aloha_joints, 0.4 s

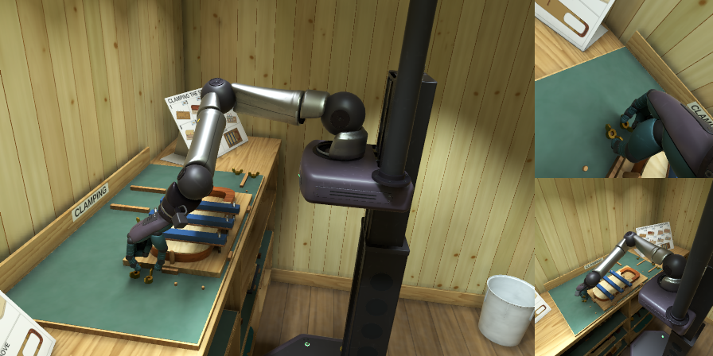R joints 9 89 71 104 -133 69 94, 483 320 60, 0 0 -100, 97 26 0, 17, tips 15 24 125, 15 69 125, 6 44 74, -10 40 66, -21 39 60. Torso joints 839. Base. Camera 125 1067 647, 11 -91 -41, -99 -14 5
[0.155, 1.548, 1.232, 1.814, -2.326, 1.208, 1.648, 0.17, 0.015, 0.024, 0.125, 0.015, 0.069, 0.125, 0.006, 0.044, 0.074, -0.010, 0.040, 0.066, -0.021, 0.039, 0.060, 0.839, 0.000, 0.000, 0.000]

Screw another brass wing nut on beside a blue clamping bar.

[0.145, 1.595, 1.197, 1.784, -2.369, 1.185, 1.660, 0.18, 0.015, 0.024, 0.125, 0.015, 0.069, 0.125, 0.006, 0.043, 0.075, -0.010, 0.040, 0.066, -0.021, 0.039, 0.060, 0.836, 0.000, 0.000, 0.000]
